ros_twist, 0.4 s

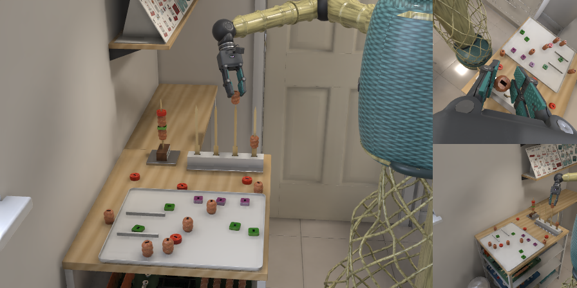R 623 -192 314, -32 53 -79, 85 52 0, 32. Base. Camera 213 1756 1049, 22 -88 -43, -97 -24 0

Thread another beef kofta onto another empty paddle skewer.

twist: {linear: {x: 0.001, y: -0.019, z: -0.059}, angular: {x: 0.00, y: 0.00, z: 0.00}}
gripper: {position: 0.023}
cmd_vel: {linear: {x: 0.000, y: 0.000}, angular: {z: 0.000}}
